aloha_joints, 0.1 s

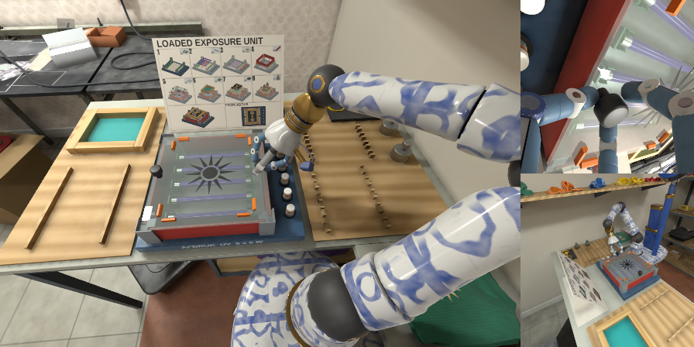R joints 81 40 105 120 -12 60 -58, 384 111 120, -3 50 -87, 6 87 50, 27, tips 0 -17 143, 20 11 146, -20 13 146. Torso joints 364. Base. Head -5 53. Camera 14 145 580, 60 -5 -80, -9 -100 0
[1.409, 0.699, 1.830, 2.094, -0.215, 1.050, -1.006, 0.19, 0.000, -0.017, 0.143, 0.020, 0.011, 0.146, -0.020, 0.013, 0.146, 0.364, 0.000, 0.000, 0.000, -0.086, 0.926]

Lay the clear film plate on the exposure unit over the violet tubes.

[1.409, 0.700, 1.830, 2.092, -0.216, 1.052, -1.006, 0.35, 0.000, -0.037, 0.146, 0.027, 0.015, 0.146, -0.029, 0.016, 0.146, 0.364, 0.000, 0.000, 0.000, -0.088, 0.926]
